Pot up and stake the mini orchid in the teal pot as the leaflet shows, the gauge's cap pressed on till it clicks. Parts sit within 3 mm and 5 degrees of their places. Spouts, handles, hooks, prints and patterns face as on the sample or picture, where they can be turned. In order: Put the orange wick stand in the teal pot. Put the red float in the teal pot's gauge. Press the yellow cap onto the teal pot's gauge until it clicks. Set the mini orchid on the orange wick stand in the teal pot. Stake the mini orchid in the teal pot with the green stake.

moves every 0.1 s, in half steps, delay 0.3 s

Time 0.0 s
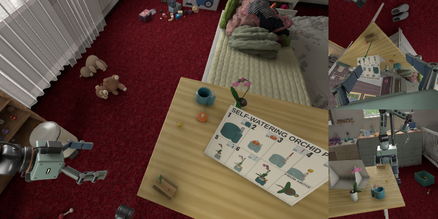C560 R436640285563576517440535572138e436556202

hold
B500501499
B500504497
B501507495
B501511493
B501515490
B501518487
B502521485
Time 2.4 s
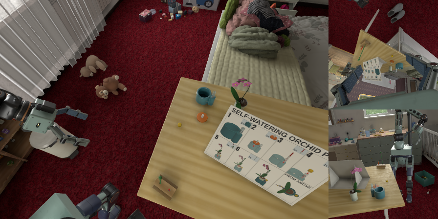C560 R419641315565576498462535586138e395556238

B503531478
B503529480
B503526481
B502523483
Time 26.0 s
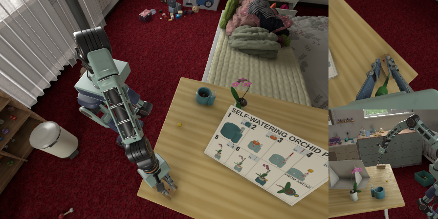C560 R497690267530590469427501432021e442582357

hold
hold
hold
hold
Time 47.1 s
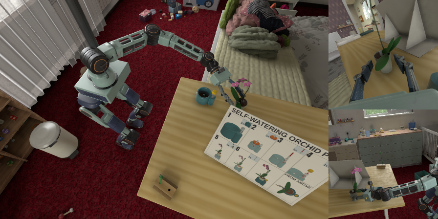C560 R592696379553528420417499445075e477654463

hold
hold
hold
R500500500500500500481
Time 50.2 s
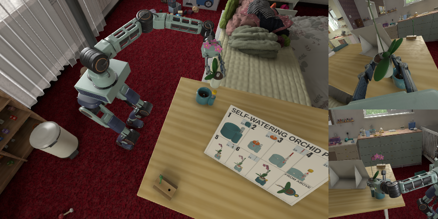C560 R556669400507527404400500493058e465639476

R492524493
hold
R502504501
R500500500
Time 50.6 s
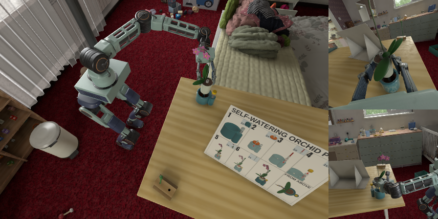C560 R548675395500526404400500500058e464642477

hold
hold
R502502501
R502506501500502500500
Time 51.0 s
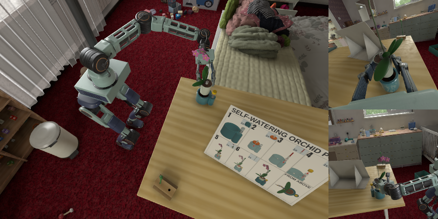C560 R548676395500526404400499500058e464642477

R500512500
R500518500e503518499
R500526500
R502532501
R500534500
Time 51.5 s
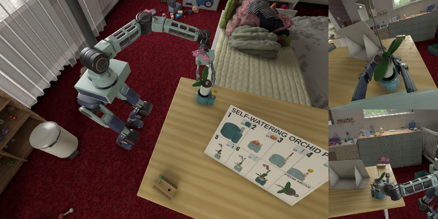C560 R548678395499527404400500501058e465643477

R500532500
R500528500
R500524500
R499520502
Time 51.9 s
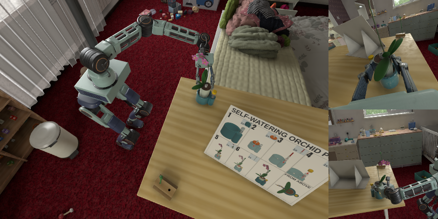C560 R548684395499527404400499501058e465648476

R499514502
R500508500
hold
hold
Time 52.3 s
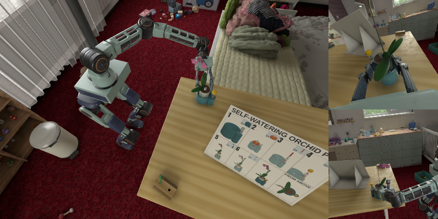C560 R548690395499526404400499501058e465650476

R500502500500500500513
hold
hold
hold
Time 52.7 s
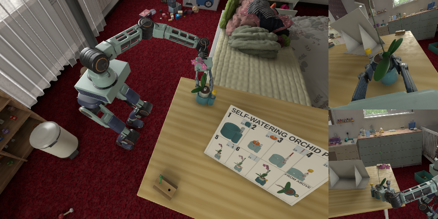C560 R548691395499526404400499501059e466651476

hold
hold
R501498513
R500496526
R501494541
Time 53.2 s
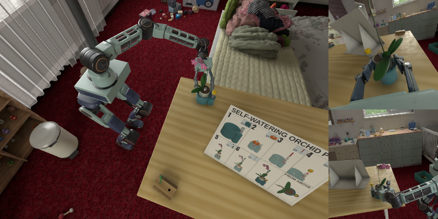C560 R548691395499526404400500501072e466651476

R500494549
R502494555
R501494556
R501492556
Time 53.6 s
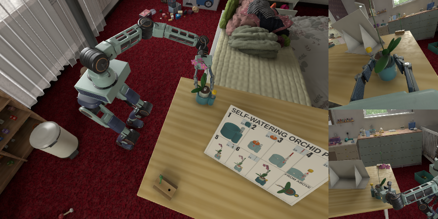C560 R548690401499526404400500501072e464651477

R501492556
R501494552
R495494545502500501500
R475492535
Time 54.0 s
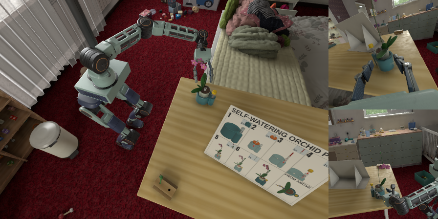C560 R548689412499526404400500501072e464650477

R453488526504498500500e446486543
R426484513508496501500
R407476501510496502500
R401472484513496501500
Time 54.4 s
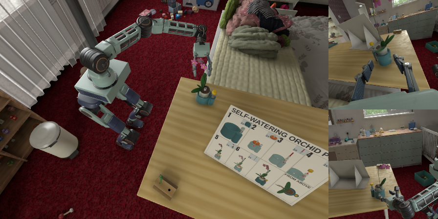C560 R546687422499527404400499501072e462649479

R406472466514494502500
R414468446516494502500
R425466433516494502500
R439468422516494502500
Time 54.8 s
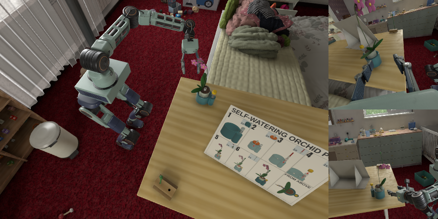C560 R528682422503534406400499497072e441639491

R450466415516494502500e469420485
R458466406517492505500e486416475
R467468405517492505500
R475470402516494504500
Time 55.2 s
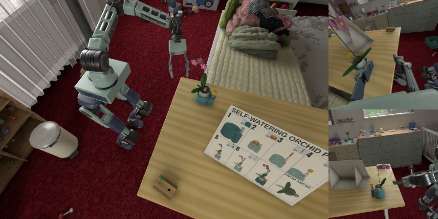C560 R511674406508547412400499490072e424617492

R480470399516494504500
R485470399516492504500
R489470399514492503500
R491472399514494503500
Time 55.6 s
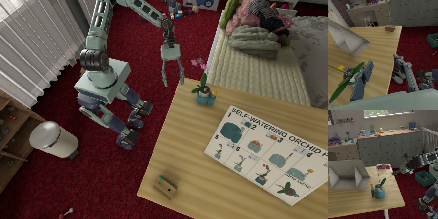C560 R505668388511558419401497485072e425603486

R492472397514494503500
R492474397514492503500
R493474398514492503500
R494474396514494503500
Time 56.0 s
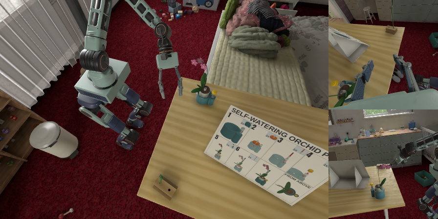C560 R502661366513567427402496479072e431584469

R495476399513494505500
R495476401513492505500
R493476398513492505500
R490476397513492505500e514484402
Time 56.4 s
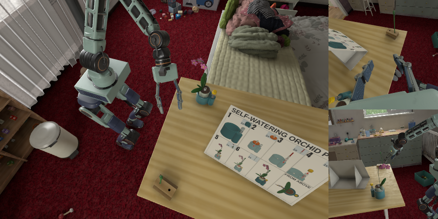C560 R500655340514577437404495473072e435566439

R488476396514494503500e533502423
R485478399514494503500e544512429
R485480399513492505500e542516422
R482482400512492507500
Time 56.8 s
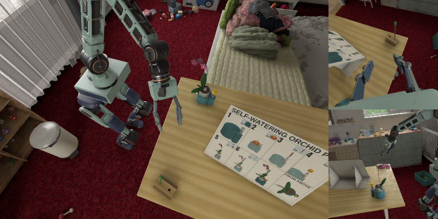C560 R499650318513584447406494467072e439562417

R477484396512494507500
R475490397513494505500
R472496403513494505500
R476506419509494504500
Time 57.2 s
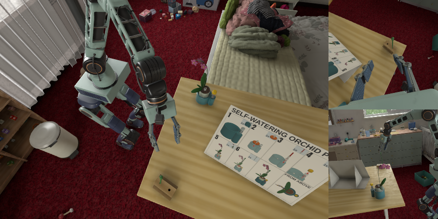C560 R496647296511590458408493461072e448567399

R483518441506496502500
R489520468502498501500
R496520488
R499512497
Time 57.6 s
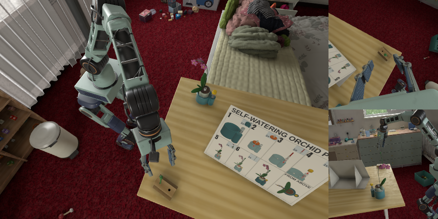C560 R491647279509594467410493457072e452573384

R500504500499500502500
R500500500
hold
R500500500500500500460
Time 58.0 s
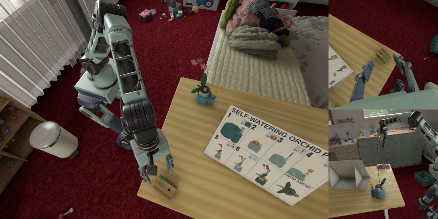C560 R490651275509594468410493456072e454576379

R503504499498500499460
R506512500496500500461
R506520500495500502500
R505528498495502502500
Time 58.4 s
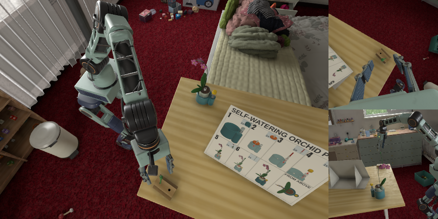C560 R490651275508594468411493456064e454576379

R504530495
R502530494499500502500
R501524496
R501516496
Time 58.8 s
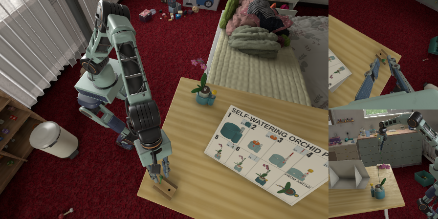C560 R491656274507593464410490457030e456577381

R501506498
R498502499
hold
hold
